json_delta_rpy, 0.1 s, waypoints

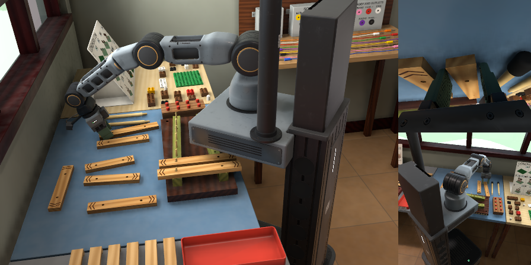R 584 142 21, -28 -30 -91, 74 -68 0, 46. Base. Camera -421 1101 805, 45 -73 -52, -86 -50 -5

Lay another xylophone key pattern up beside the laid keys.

{"arm": {"position": {"x": 0.3, "y": 0.3, "z": 1.2}, "rotation": {"roll": 0.1, "pitch": -0.3, "yaw": 0.0}, "grip": 0.00}, "base": {"forward": 1.4, "left": 0.0, "turn_left": 0.0}}
